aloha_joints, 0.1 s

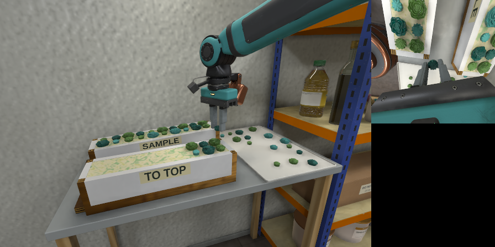R joints -25 11 97 0 72 91, 696 291 131, 0 0 -100, 91 41 0, 25. Camera 184 507 334, 92 -20 -33, -23 -97 -5
[-0.431, 0.195, 1.685, -0.004, 1.261, 1.581, 0.23]

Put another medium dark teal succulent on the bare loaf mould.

[-0.522, 0.207, 1.662, -0.004, 1.272, 1.743, 0.22]
